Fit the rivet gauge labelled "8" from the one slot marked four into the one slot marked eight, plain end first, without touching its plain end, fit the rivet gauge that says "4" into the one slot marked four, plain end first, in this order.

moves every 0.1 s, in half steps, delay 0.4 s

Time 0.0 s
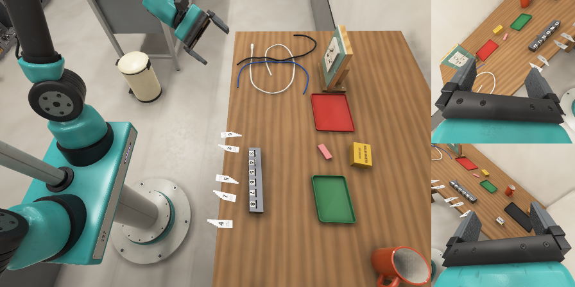C562 R465582225590523538544444430094 L493598379575539447435553446094

hold
L505504490501504504500
L510512475502512511500
L520524450506520519500
L527534428510524526500
L536540413514528528500
L539544408517528528500
L539546405517526528500
L540546403519526528500
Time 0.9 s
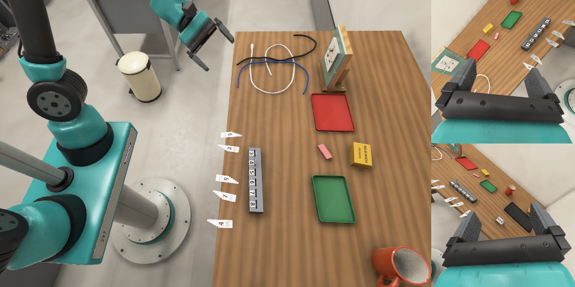C562 R465582225590523538544444430094 L497603369562550440422545457094

L542546405521524527500
L540544406522520526491
L539546408527518524500
L537548412528516523483
L535550422531512521500
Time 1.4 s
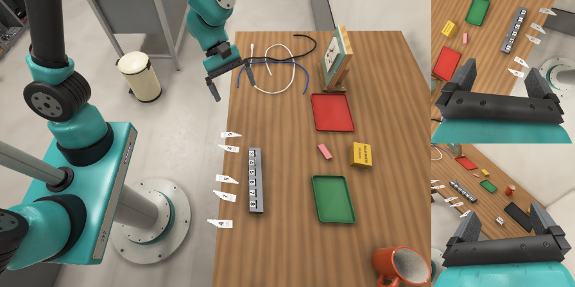C562 R465582225590523538544444430094 L506614347533571437406529483094

L532552430531510518484
L527556439533506516500
L520558456532502515485
L513554470524500509500
L507546483511500504500
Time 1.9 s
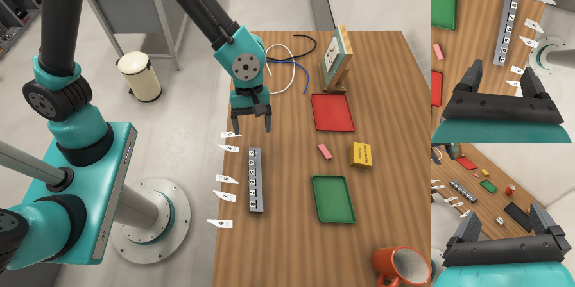C562 R465582225590523538544444430094 L517629322505591458400507505065

L500530494
L500512500500500500500
hold
L500500500
hold
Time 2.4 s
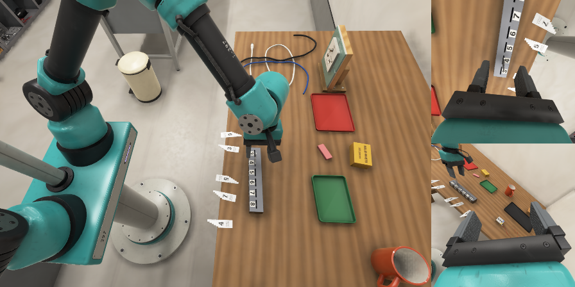C562 R465582225590523538544444430094 L520641314497597474400499506050

hold
L497514500500500500492
L496530498500500500480
L496540498
L497540500500500500486
L498536501
L498528501
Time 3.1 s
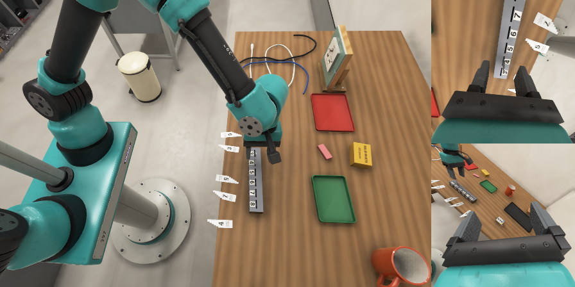C562 R465582225590523538544444430094 L520644314497597474400499507042

L498514501
L500506500
hold
L500500500500500500493
L500500500
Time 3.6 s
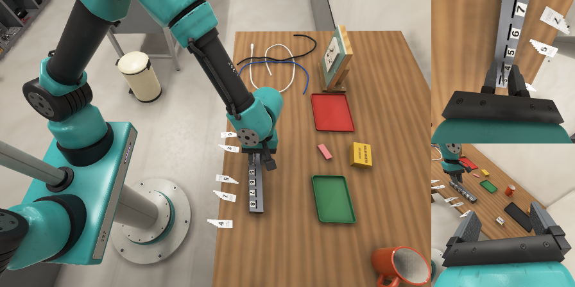C562 R465582225590523538544444430094 L519653314497597474400499507023

hold
hold
L500500500500500500484
hold
hold
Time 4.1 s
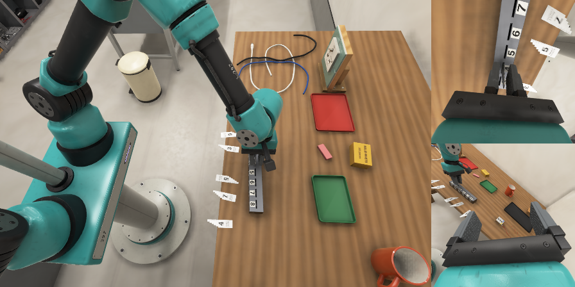C562 R465582225590523538544444430094 L519653314497597474400499507016

hold
hold
hold
hold
hold
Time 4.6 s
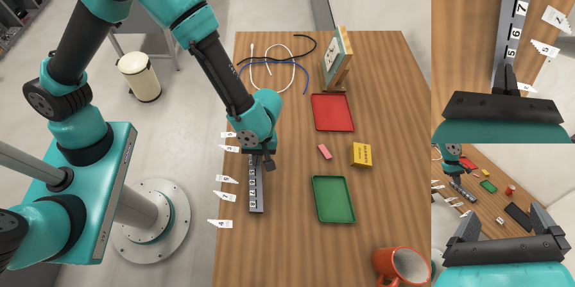C562 R465582225590523538544444430094 L519653314497597474400499507001

L500494500
L500488500
L500478500
L500470500
L500462500
L500456497
L500452484
L499452469
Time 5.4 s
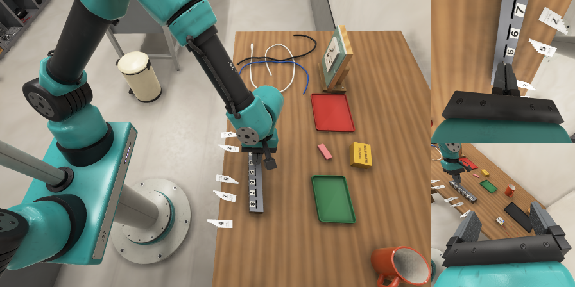C562 R465582225590523538544444430094 L519649314497597474400499507001

L497468439
L493484410
L493496395
L494500399
L494512415
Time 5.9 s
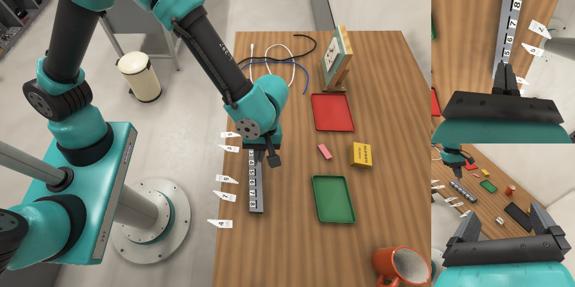C562 R465582225590523538544444430094 L519638310497597474400499506001

L496524435
L498530464
L498526486
L502514499
L500506500
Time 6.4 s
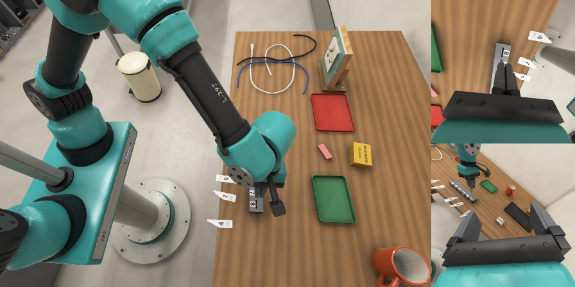C562 R465582225590523538544444430094 L517639285497597475400499507001

hold
hold
L500500500
hold
hold
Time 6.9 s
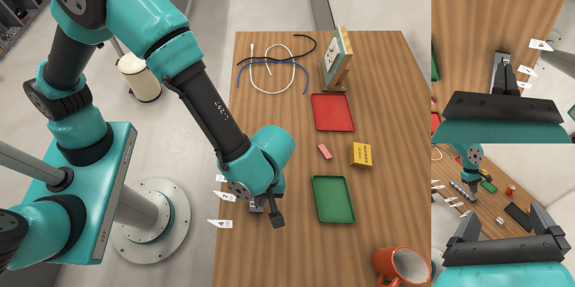C562 R465582225590523538544444430094 L517643282497597474400499507001

L500502500
L500508500
L500512500
L500512500
L500510500
L500510500
L500512500
L500512500
L500512500
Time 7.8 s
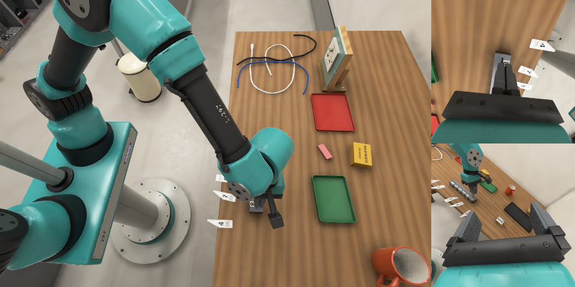C562 R465582225590523538544444430094 L517646282497597474400499507001

L500510500
L500512500
L500512500
L500512500
L500510500
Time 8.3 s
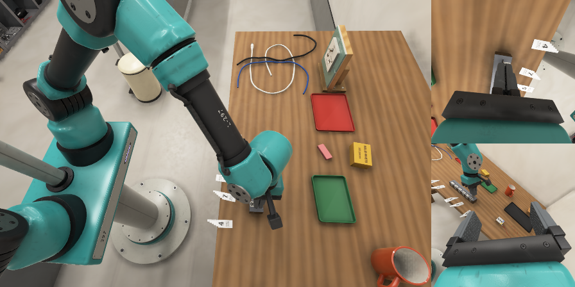C562 R465582225590523538544444430094 L517649282497597474400499507001

L500512500
L501512502
L500510503
L500506500
L500504500
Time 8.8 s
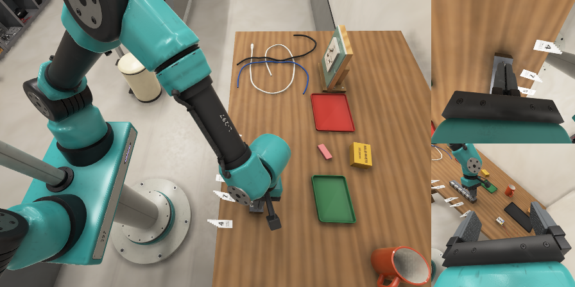C562 R465582225590523538544444430094 L517651281497597474400499507001

hold
hold
L500500500
hold
hold
hold
L500500500500500500513
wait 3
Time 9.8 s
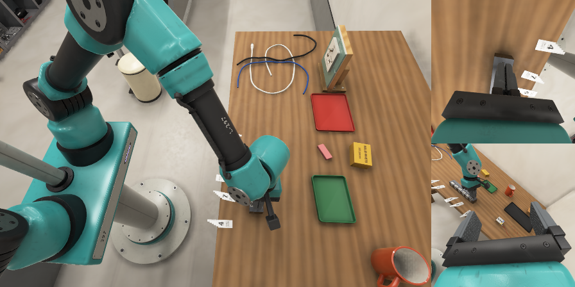C562 R465582225590523538544444430094 L517653282497597474400499507001

L500496500500500500536
L500480503
L500456506499500498500
L499424508
L491410508496502493500
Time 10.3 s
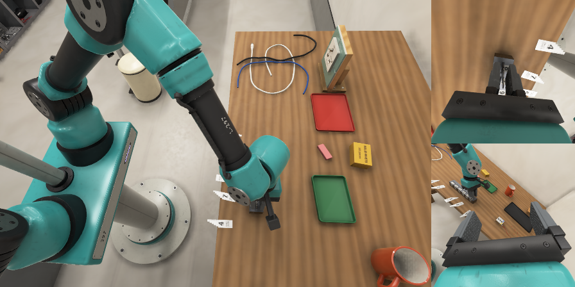C562 R465582225590523538544444430094 L517653282497597474400499507018

L467428499479506476500
L445460489464508462500
L438490487465504454500
L440504486470500454500
L450508488481500463500
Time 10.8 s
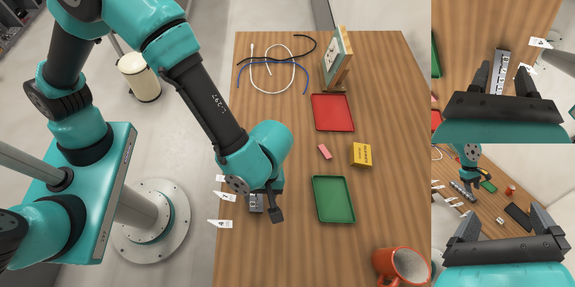C562 R465582225590523538544444430094 L516636283502596471400504508050

L463508495491496471500
L473506494496494477500
L473506494497496479500
L472506495496496477500
L462508493499492469500
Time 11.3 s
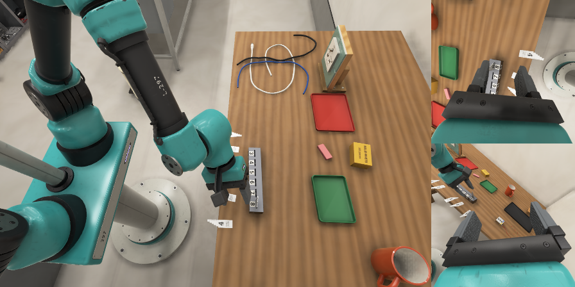C562 R465582225590523538544444430094 L502635280532579448409540505050

L445512492506488455506
L435518490511488448500
L434528489515488450510
L440544486517490453500
L451562484518492460504
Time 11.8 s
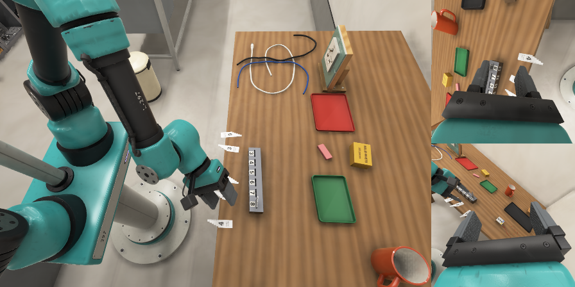C562 R465582225590523538544444430094 L493636279553567448421561499050

L467574481517492464500
L481576482512492468503
L491566484507492475500
L496552490503494479500
L500532494501496483500
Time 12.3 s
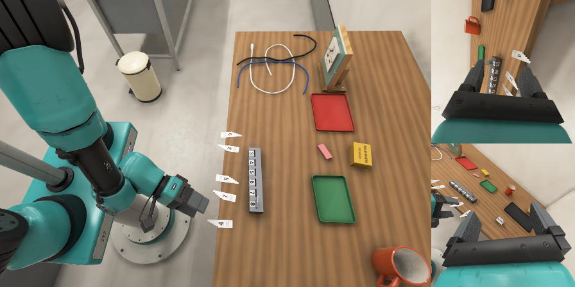C562 R465582225590523538544444430094 L477648276583541463457590505067

L500516497
hold
hold
hold
L509504498498498491490
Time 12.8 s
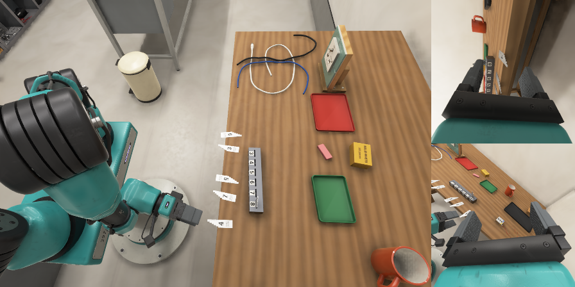C562 R465582225590523538544444430094 L475661273592525469476597508070

L519510494494498481466
L532516494491498471500
L540516491491496468467
L540510491493498477500
L533504492496500490475
L520500496
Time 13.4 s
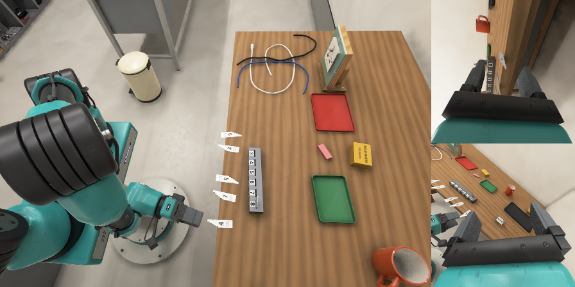C562 R465582225590523538544444430094 L478663272594515470485599505054

hold
hold
L500500500500500500484
hold
hold
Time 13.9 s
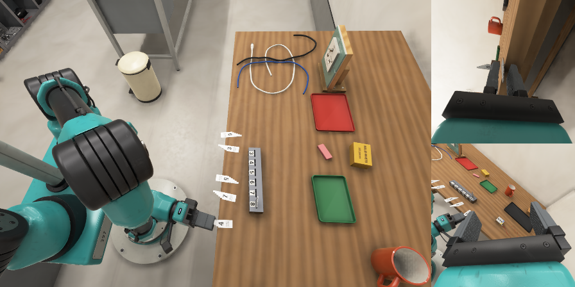C562 R465582225590523538544444430094 L486665270596501471499600500016

hold
hold
hold
L500480500
L501458502500502503500
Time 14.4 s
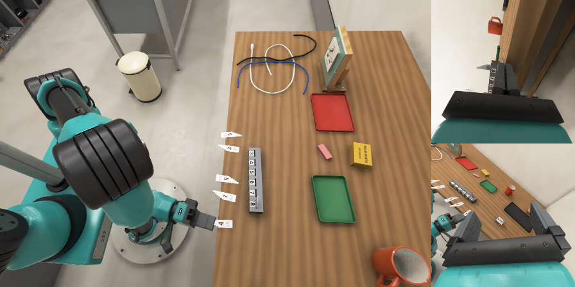C562 R465582225590523538544444430094 L486665270596501471499600500001

L505434503498506515500
L508420506497512530500
L520424523494512542500
L537442545491510550500
L547460557491510556500
L548472561489512560500
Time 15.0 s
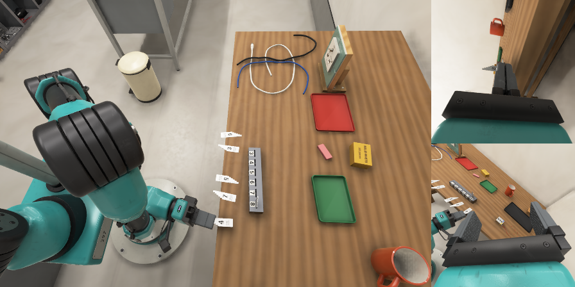C562 R465582225590523538544444430094 L487656270595506469494600500001

L547480560490512559500
L544482560492514558500
L542484557496514556500
L539484556502512554500
L535486552508508549500
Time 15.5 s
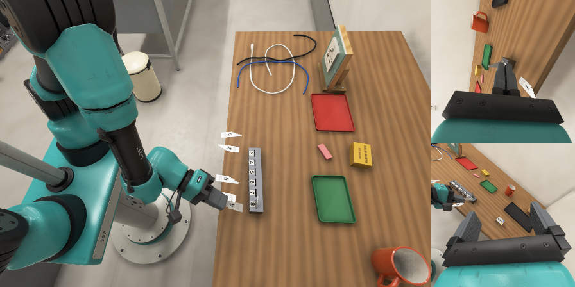C562 R465582225590523538544444430094 L497642283576548456445583494001

L530486546510506542500
L522488534511506533500
L522492534512502529500
L526492539519498531500
L534488550530496537500
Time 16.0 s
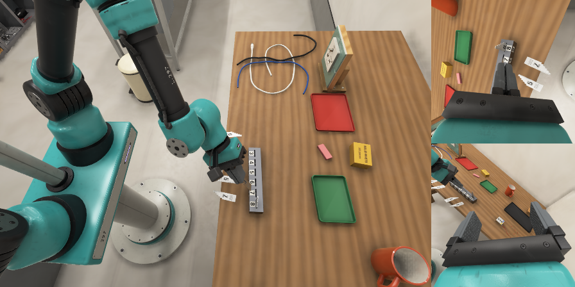C562 R465582225590523538544444430094 L508637298541577451412548501001

L537492558534496542500
L531512550523496536500
L519532531508500527500
L510538515502500517500
L503530503
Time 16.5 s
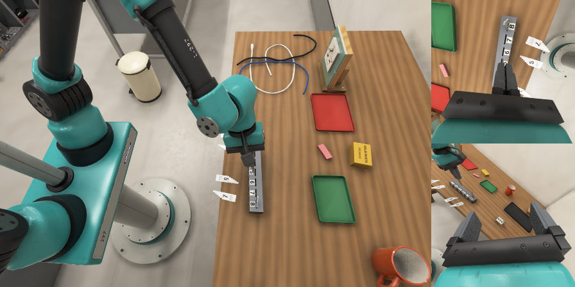C562 R465582225590523538544444430094 L514635307517592464402521507001

L500516500
L500506500
hold
hold
hold
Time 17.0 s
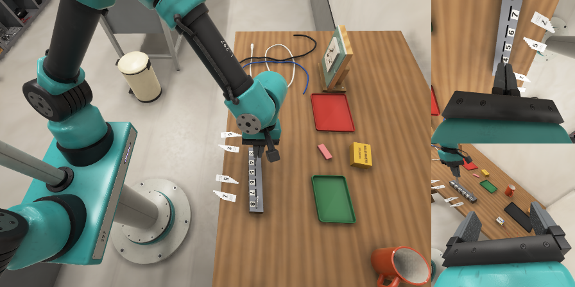C562 R465582225590523538544444430094 L519641315497597474400499506001

L499500498
L500504497502502499500
L500508497
L500512497
L499512498
L500512500
L500510500
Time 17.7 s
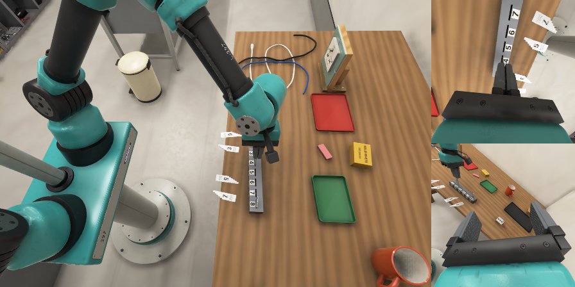C562 R465582225590523538544444430094 L519642315497597475400499507001

L500512500
L500512500
L500512500
L500510500
L500512500
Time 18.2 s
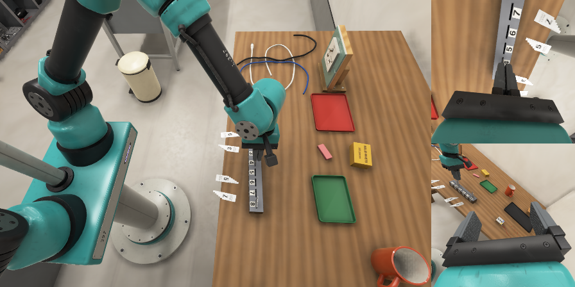C562 R465582225590523538544444430094 L519645315498597475400499507001

L500512500
L500512500
L500512500
L500510500
L500506500
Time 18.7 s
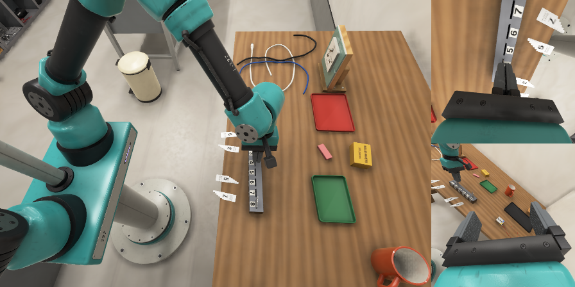C562 R465582225590523538544444430094 L519648315498597475400499507001

hold
hold
L500500500
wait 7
L500500500500500500513
hold
hold
hold
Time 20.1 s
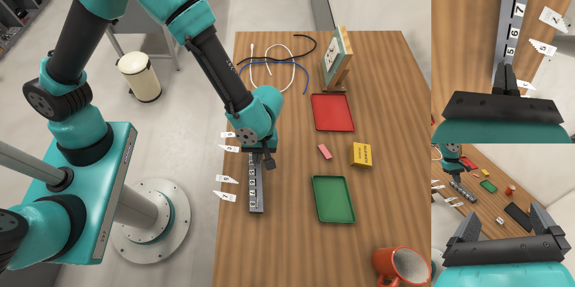C562 R465582225590523538544444430094 L519650315497597475400499507001

L500496500500500500536
L500486503
L501468504
L501444507
L498422510
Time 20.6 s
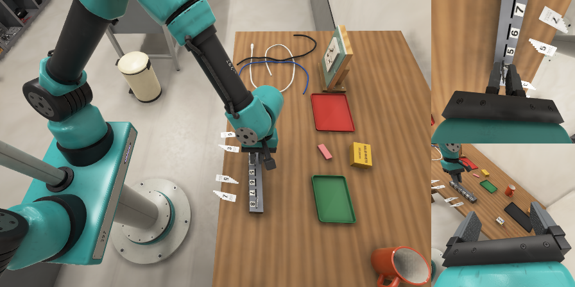C562 R465582225590523538544444430094 L519650315497597475400499507023

L491410511
L485406510
L475410511
L470426508
L474448507
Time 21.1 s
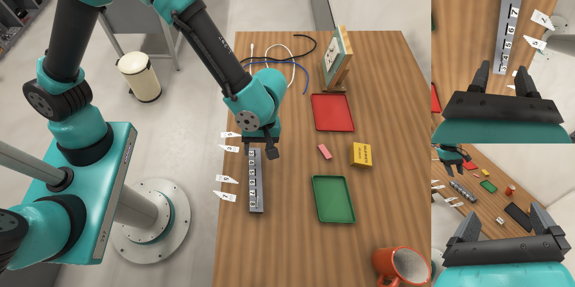C562 R465582225590523538544444430094 L519636316498597475400499507050

L483468505
L491486502
L497496500
hold
hold
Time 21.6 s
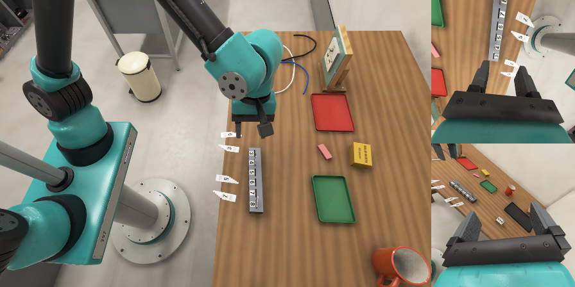C562 R465582225590523538544444430094 L512617319498597475400500507050

hold
hold
hold
hold
hold
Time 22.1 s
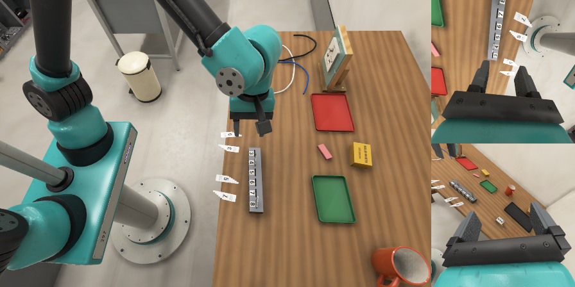C562 R465582225590523538544444430094 L512616319497597475400499507050

hold
hold
hold
